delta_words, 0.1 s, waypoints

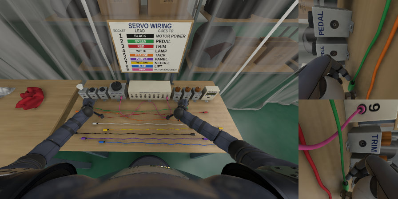R 293 686 415, 69 70 15, -16 -5 99, 11, tips 13 29 124, 15 66 125, 6 43 74, -10 40 66, -21 39 60. L -496 686 422, -70 70 13, -14 5 -99, 11, tips 13 -29 124, 15 -66 125, 6 -44 74, -10 -40 66, -22 -39 59. Base. Head 0 54. Camera 698, 0 81 58, 100 0 0

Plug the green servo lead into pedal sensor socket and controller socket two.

R right 1 down 1 tipaway 0 close 6t503504500i501495500m500500500r500500500l500500500 L down 2 tipaway 0 close 6t502496500i500504500m500500500r500500500l500500500 B499500500 E502500
